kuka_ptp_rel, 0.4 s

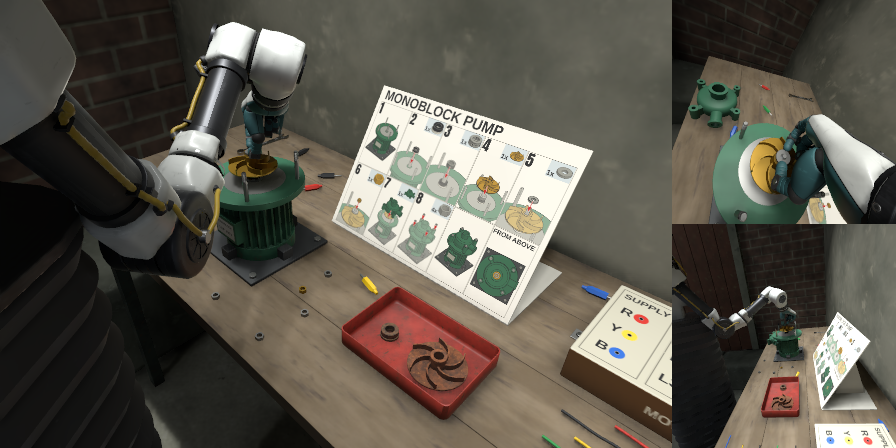R joints 25 0 94 22 -88 -16, 543 -151 200, -7 15 -99, 91 42 0, 9, tips 18 30 107, 18 63 108, 6 45 63, -10 42 56, -22 42 51. Torso joints 443. Base. Camera -211 -453 592, 81 16 -57, 19 -98 -1

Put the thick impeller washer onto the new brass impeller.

PTP_REL {A1 -0.32, A2 0.36, A3 -0.59, A4 0.72, A5 0.82, A6 -0.12}
GRIP(0.0)
